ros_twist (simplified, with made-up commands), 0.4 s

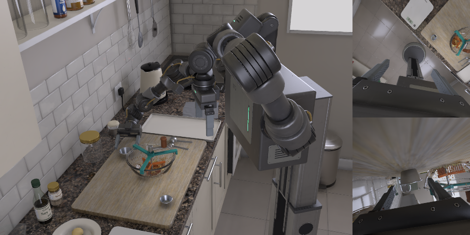R 529 -430 62, 32 88 -34, -94 34 0, 84. L 303 138 464, 0 0 -100, 0 -100 0, 110. Base. Camera 578 1158 1063, -16 -86 -48, -98 21 -5

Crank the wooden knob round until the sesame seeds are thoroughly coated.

right_twist: {linear: {x: -0.085, y: 0.005, z: 0.140}, angular: {x: -0.44, y: 0.15, z: -0.01}}
right_gripper: {position: 0.046}
left_twist: {linear: {x: 0.000, y: 0.000, z: 0.000}, angular: {x: 0.00, y: 0.00, z: 0.00}}
left_gripper: {position: 0.110}
cmd_vel: {linear: {x: 0.000, y: 0.000}, angular: {z: 0.000}}
